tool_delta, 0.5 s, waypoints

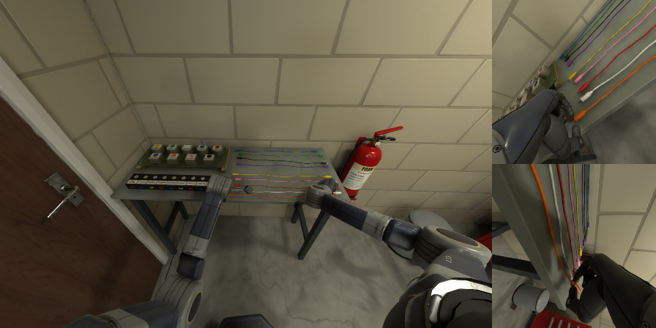R 397 606 467, 76 65 -1, 4 -3 100, 1, tips 18 34 106, 18 57 108, 7 44 65, -10 42 58, -21 41 52. L -97 606 472, -14 99 4, -3 4 -100, 10, tips 18 -29 106, 18 -64 108, 6 -43 74, -10 -40 66, -22 -39 60. Base. Camera 625, 0 66 75, 100 0 0

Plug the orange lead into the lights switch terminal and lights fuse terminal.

R500500500500500500499t500503499i501497498m500500501r500500500l500500500 L511489509497499480501t500500500i500500500m500500500r500500499l500500500 B500500500
